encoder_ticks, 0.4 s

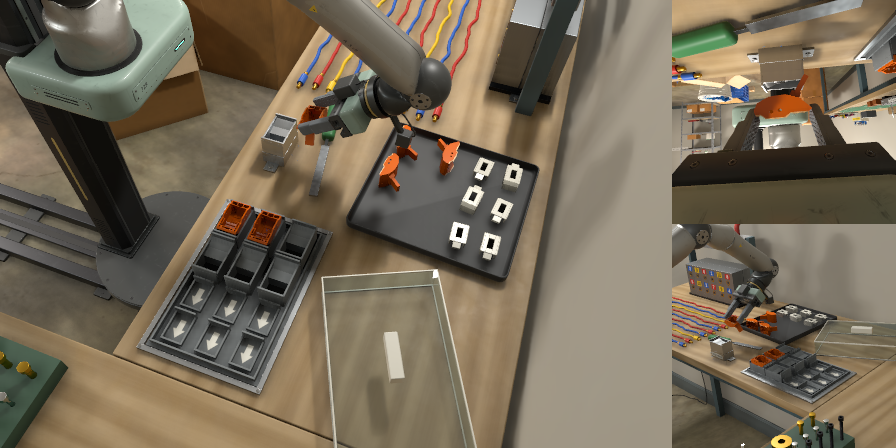R joints 11 58 15 72 -10 107 6, 499 -25 121, -82 0 -57, 0 -100 0, 61. Torso joints 575. Base. Camera 774 -690 814, -19 54 -82, 94 35 2
2171,2711,2219,2867,1936,3261,2121,61,575,0,0,2048

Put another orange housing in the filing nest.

2169,2719,2220,2867,1940,3281,2120,57,575,0,0,2048
